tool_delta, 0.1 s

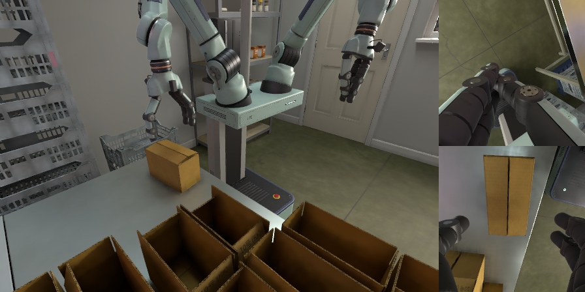R -163 303 689, 6 100 -4, 64 -1 77, 125, tips 0 -75 176, 15 73 178, -15 73 178. L 423 223 783, -25 95 -20, -91 -30 -28, 0, tips 0 -21 175, 15 -29 192, -15 -29 192. Camera 509, -1 48 88, 100 2 0

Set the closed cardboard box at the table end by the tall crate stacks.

R497495532501498497493t500502501i500497501m500497501 L491526505489503512500t500477479i500509499m500509499
